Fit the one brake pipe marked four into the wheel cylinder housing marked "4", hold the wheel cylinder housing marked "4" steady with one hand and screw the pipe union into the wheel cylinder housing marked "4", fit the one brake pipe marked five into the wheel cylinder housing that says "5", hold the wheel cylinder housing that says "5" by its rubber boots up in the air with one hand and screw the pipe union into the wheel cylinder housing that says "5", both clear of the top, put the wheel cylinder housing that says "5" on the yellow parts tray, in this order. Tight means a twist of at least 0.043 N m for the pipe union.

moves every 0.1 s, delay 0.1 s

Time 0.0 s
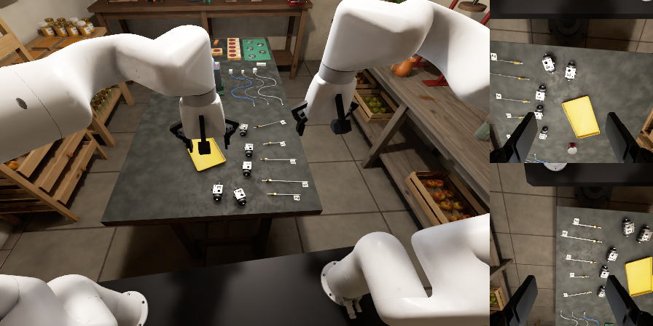C551 R548598361500600500401500487089e622566293 L474607354500600500401500487089e413549267

hold
Re494494490
Re484485475
Re476481468
R500500500e473482467
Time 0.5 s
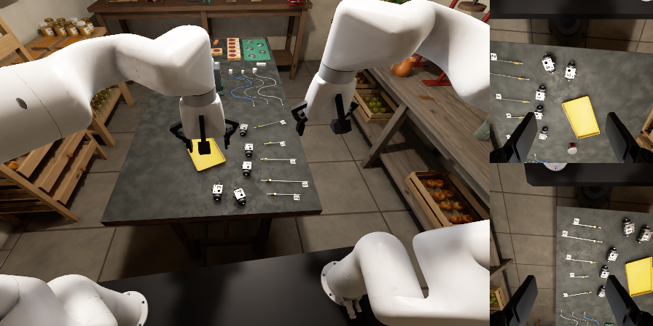C551 R548598361500600500401500487089e616561285 L474607354500600500401500487089e413549267

Re472485470
Re472487473
Re471489476
Re471491479
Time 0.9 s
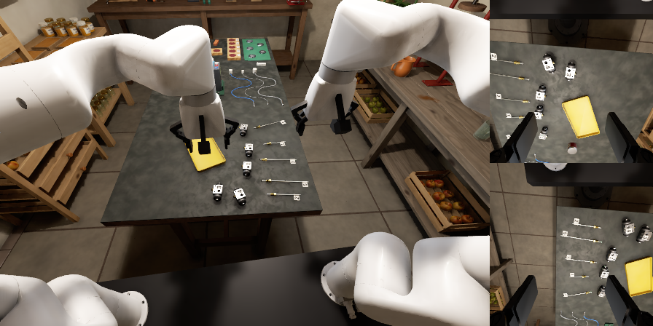C551 R548598361500600500401500487089e603555273 L474607354500600500401500487089e413549267

Re472493481
Re480496487
hold
hold
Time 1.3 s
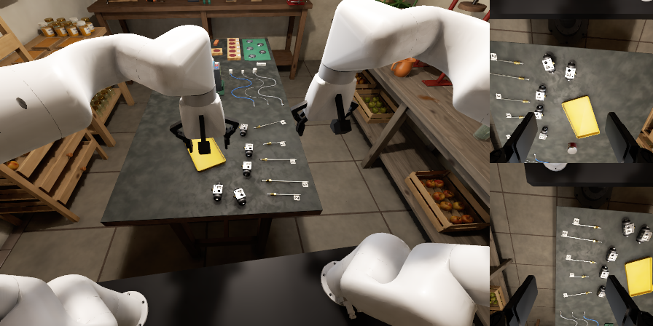C551 R548598361500600500401500487089e595554268 L474607354500600500401500487089e413549267

hold
R499503505500500500460 L503505498500500500460
R497508512500501500460 L508513495501499500460
R493515523498503500460 L516524489505498501460
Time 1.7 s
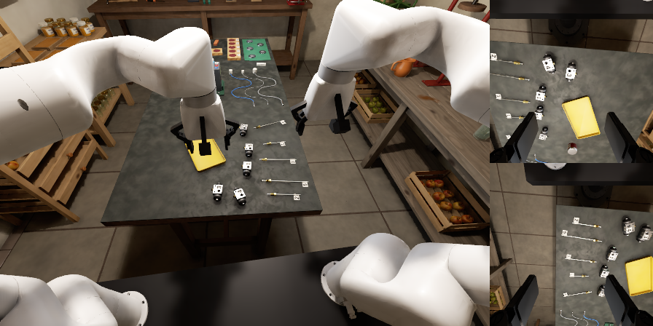C551 R548600364500600500401500488074e594553269 L475609353500600500401500487075e413549266

R490520533497506500460 L522533484509496502464
R488527542494511499475 L529541480514493503500
R487529546492515500500 L531545479518490504500
R487529547490519501500 L532545478521490504500
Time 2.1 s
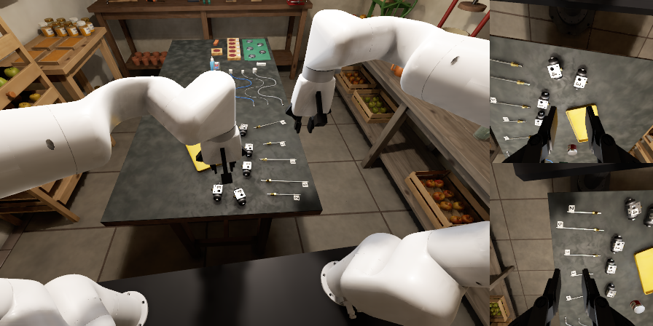C551 R543610380500600491400500503030e580549286 L486625346494598518403499477040e412549262

R488527547489521502500 L529547479521490505500
R486528547488522503500 L525546481520491506500
R486527545488522504500 L519540487517492505500
R486527546488523505500 L512530492511495503500
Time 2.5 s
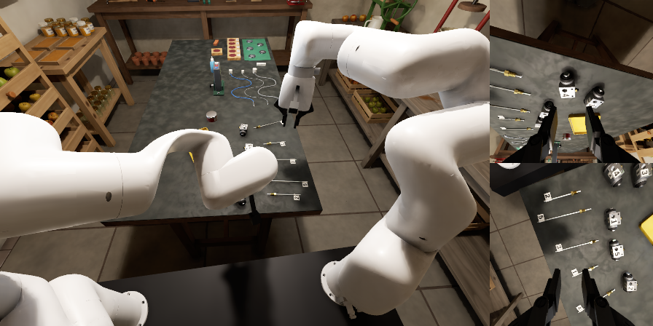C551 R537622400491596475406500534030e561556312 L497644338483589543407500463039e420549267

R487527545489523506500 L505520497
R486527546489524507500 L502509499502499500500
R486527544489523509500
R487526542490524510500
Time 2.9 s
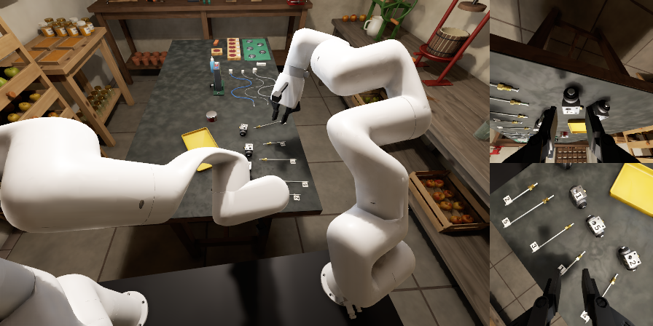C551 R531633419473590465423501563030e557573336 L498649337480587546408500461040e423550269

R487526542491525511500
R487525539491526513500
R488524536492526513500
R491522533494524512500
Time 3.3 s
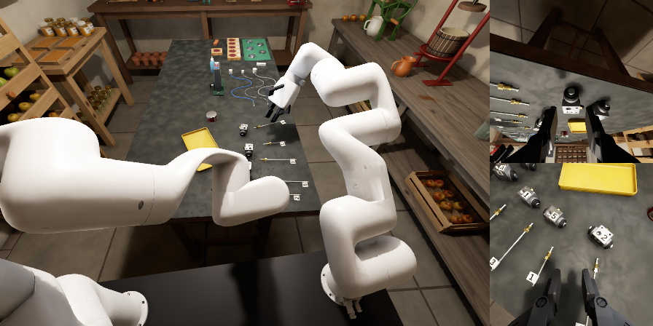C551 R526645436447579469451501587030e564591350 L498649337481587546408500461040e423550269

R490522528496519511500
R494519519499513508500
R497513510500507504500
R498504504501503502500
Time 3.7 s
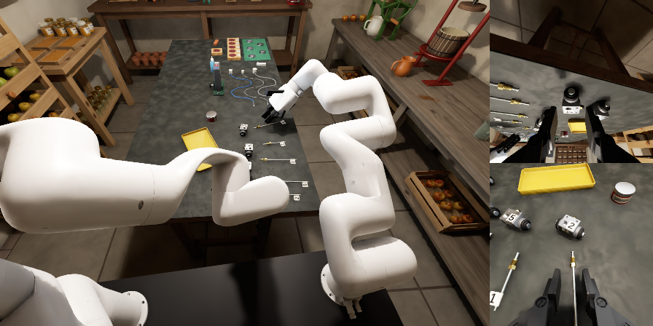C551 R524653444433571478469501595030e567596353 L498649337481587546408500461040e423550269

hold
hold
hold
hold
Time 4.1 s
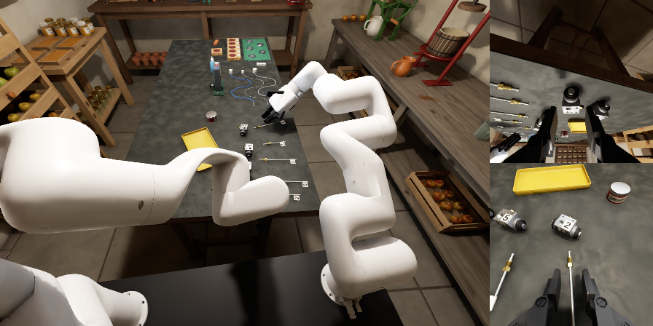C551 R523653444433571479470500595030e566596353 L498649337481587546408500461040e423550269

hold
R499502500 L500505500
R499504500 L500510500
R500508500 L499515500
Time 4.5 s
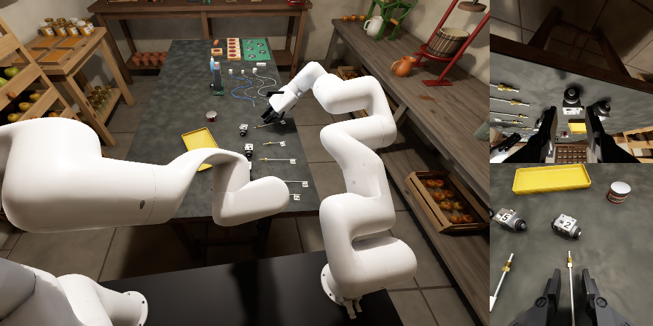C551 R523654444433571479470500595030e566596352 L498651337480587546408500461040e423550270

R500510500 L500515501
R500511500 L500517500
R500511499 L500516500
R500508500 L501512499500501500500
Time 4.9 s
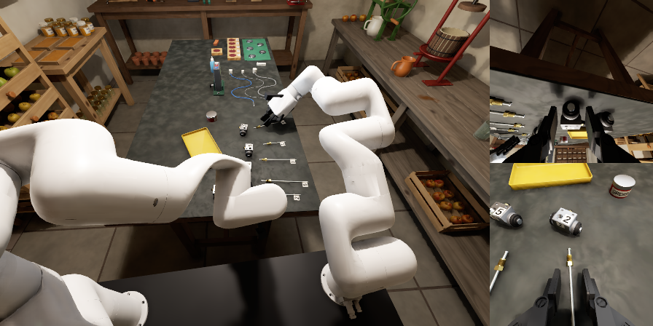C551 R523659444433571479470500595030e566597353 L498658338480587546408500461039e426551273

R500506500 L500508500
hold
R500501500
hold
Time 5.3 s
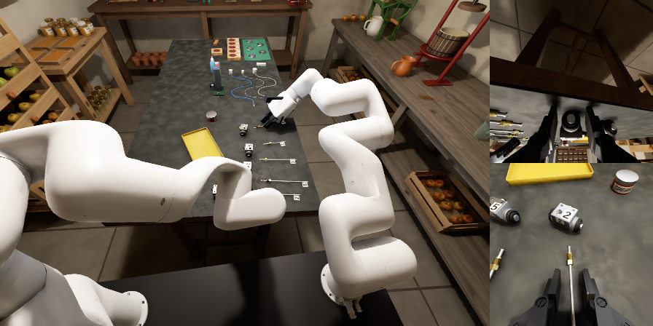C551 R523660444433571479470500595030e566597353 L498660338481587546408500461040e427551274

R500500500500500500470 L500500500500500500460
hold
hold
hold
hold
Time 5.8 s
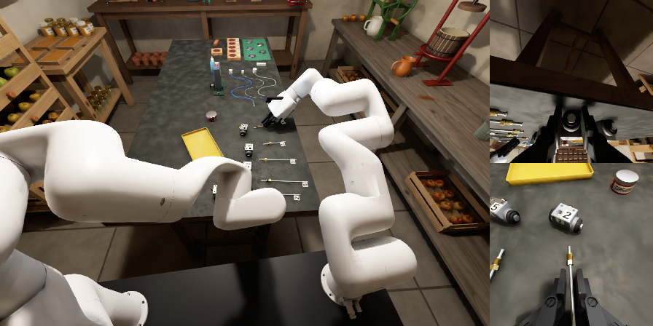C551 R523660444433571479470500595004e566597353 L498660338481587546408500461026e427551274

hold
hold
hold
R499494499499501500500
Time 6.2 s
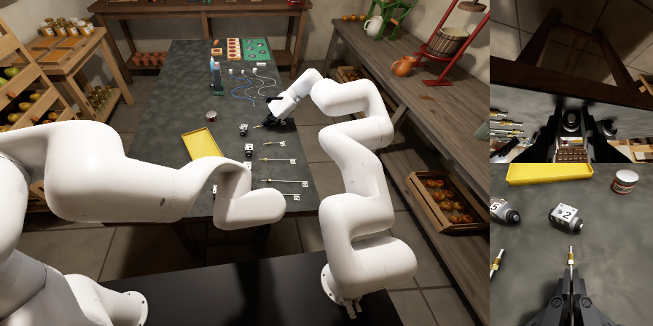C551 R523660444433571479470500595004e566597353 L498660338481587546408500461026e427551274

R498487496498502498500
R495478488495503494500e489482491
R491473479491505489500
R488473471488507483500
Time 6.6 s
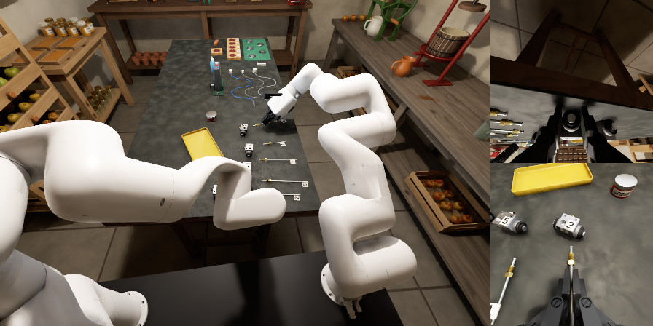C551 R521652439437574476475510596004e562590349 L498660338481587546408500462026e427551274

R487473464486508479500
R483476459486508476500
R483479456488507475500
R482482453490505475500
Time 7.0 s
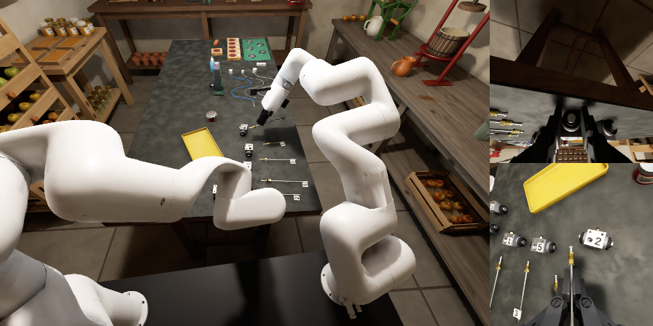C551 R514642423460586468494533594004e553578339 L498660338481587546408500461026e427551274

R482483450491504475500
R480485448493504475500e476485471
R481488447494504476500
R481491447495503476500
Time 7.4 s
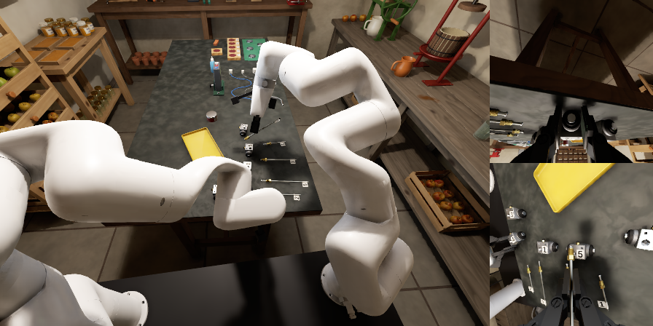C551 R506635401488591460514541590004e544570326 L498660338481587546408500462026e427551274

R483494448496503475500
R480496446497503475500
R482498447498503475500
R484501448499505474500e478504479
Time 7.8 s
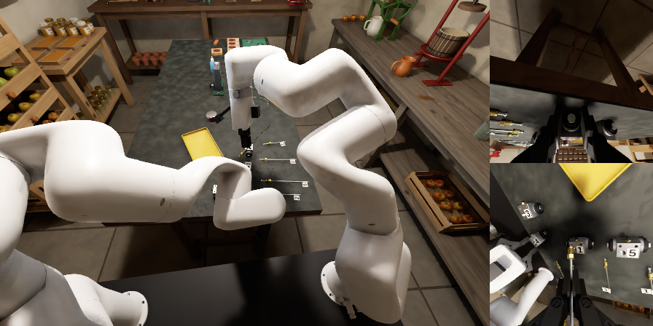C551 R499633379518588456533537587004e537568316 L498660338481587546408500461026e427551274

R485503449501506472500
R487505452503507471500
R490507456505508473500
R494510460506509476500
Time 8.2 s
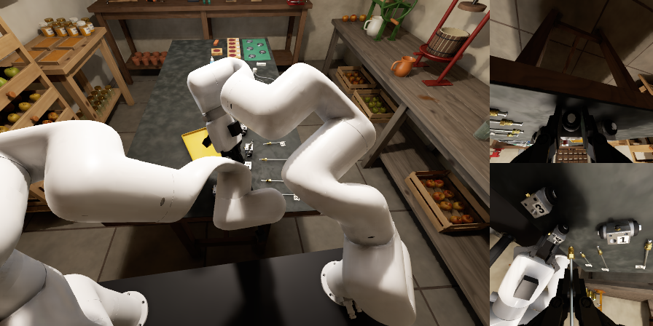C551 R493635359546577456553516583004e528571308 L498660338481587546408500461026e427551274

R497510465506508481500
R501509476505505487500
R502507485503502493500
R502504493501501498500
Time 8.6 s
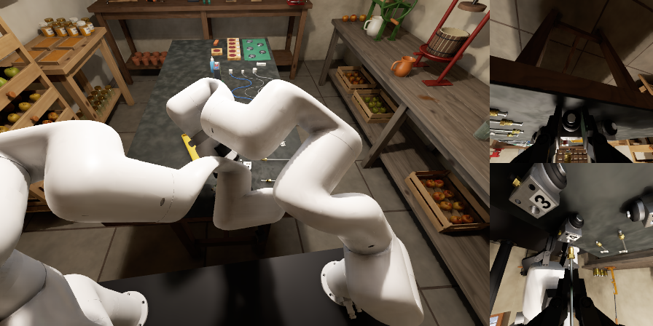C551 R493639348558570457561498579004e525571302 L498660338481587546408500461026e427551274

hold
R500500500
hold
hold
R500502500
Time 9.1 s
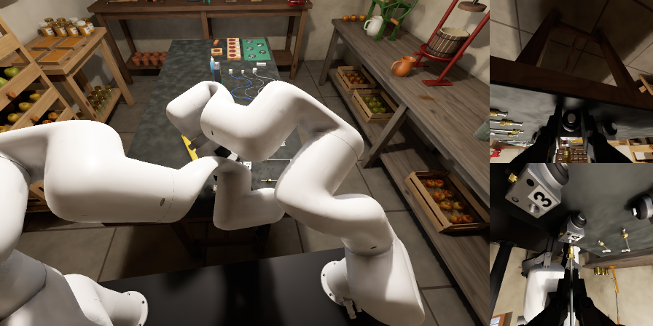C551 R493639347557570457561498579004e525571302 L498660338481587546408500461026e427551274

R500504500499500499500
R499506501
R499507501e501501506
R500507500e504498506
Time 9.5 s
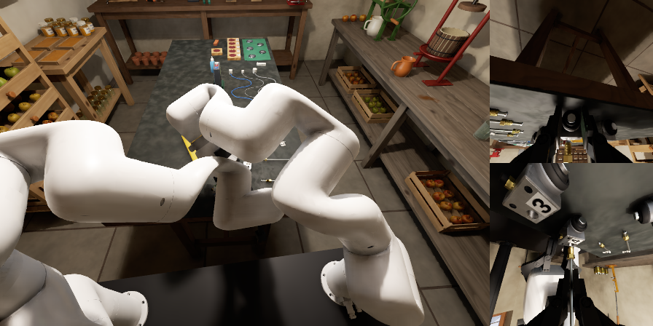C551 R493642347558569456561498579004e525572303 L498660338481587546408500461026e427551274

R501507500e503498504
R500506500
R500505500500500500514
hold
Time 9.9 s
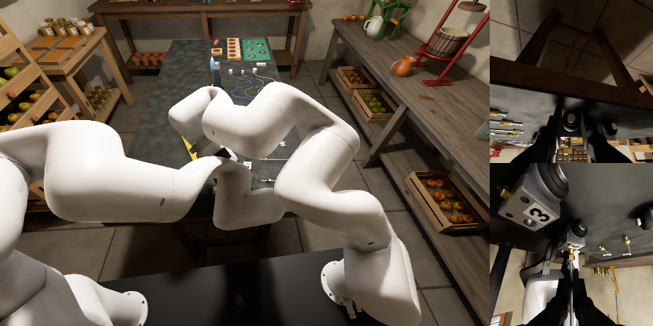C551 R493644347558569456561498579006e525572304 L498660338481587546408500461026e427551274

hold
R500500500500500501500
R500500500
Re505498505
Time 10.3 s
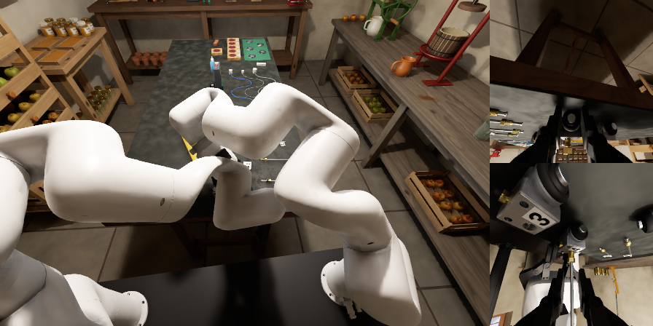C551 R493645347558569456561499579020e525572304 L498660338481587546408500461026e427551274

Re509496511
Re510496513
Re510496512
R501501498500496501500
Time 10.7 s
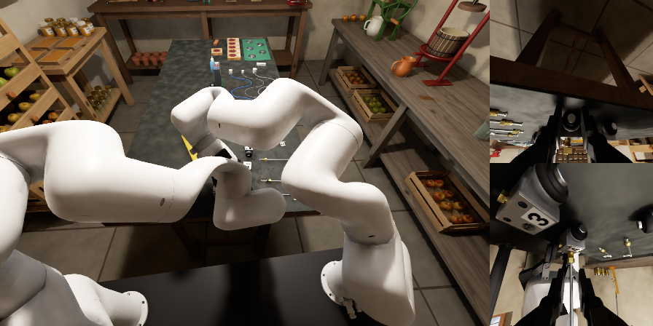C551 R493644347558569456561499579020e529570309 L498660338481587546408500461026e427551274

R504504498501492502500e509492499
R505506495501487503500
R508508496501483503500
R505508495501480503500
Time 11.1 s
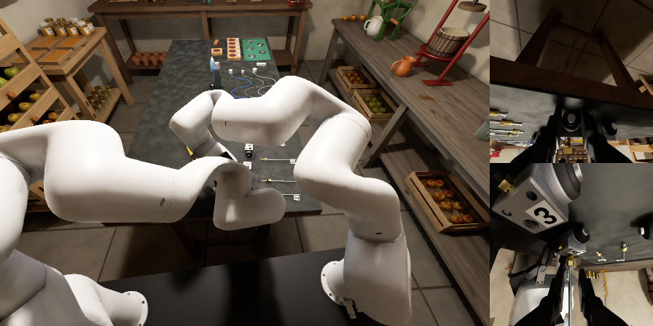C551 R495647346562571467547500588020e533566306 L498660337481587546408500461026e427551274

R503508497501480502500
R503507499500484501500
R502506499500488501500
hold
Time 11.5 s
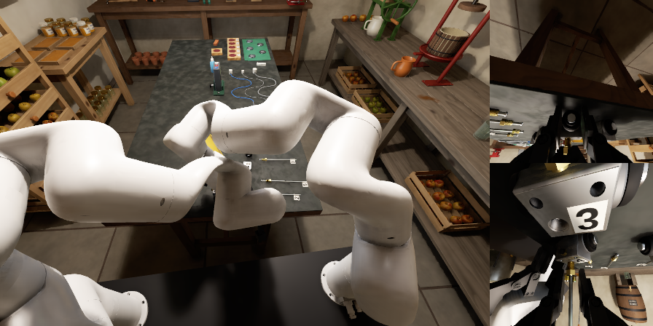C551 R497650345566573483524501597020e535563303 L498660337481587546408500461026e427551274

R499500500501498500500
R500500500
hold
R500500500500501500480
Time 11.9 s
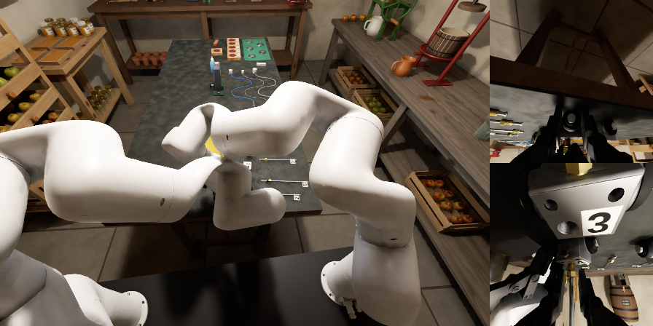C551 R496650345567573485522500597020e536563302 L498660338481587546408500461026e427551274

R500500500500508500500
R501501500500518501500
R502501500500530500500
R501501500499540500500
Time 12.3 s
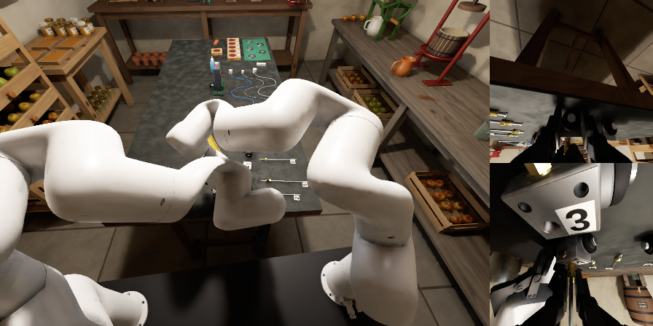C551 R496650345560573469546500589010e535564305 L498660337481587546408500462026e427551274

R500501500499545500500
R500501499500546500500
R500501499500546500500
R500501499500545500500
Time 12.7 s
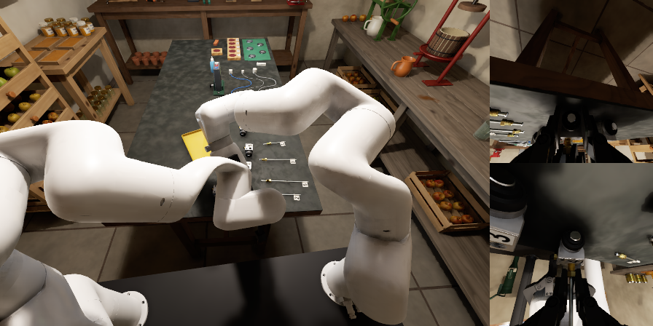C551 R496650345528573438591501542010e541562310 L498660337481587546408500462026e427551274

R499501499500545499500
R499501499500545499500
R499501499499545500500
R500501499499544500500
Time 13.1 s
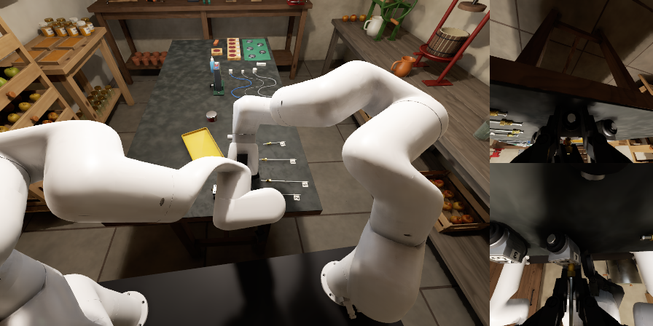C551 R496650345483573434597501477010e554555305 L498660338481587546408500462026e427551274

R500501499499537499500
R500501499500527499500
R500501499500515500500
hold
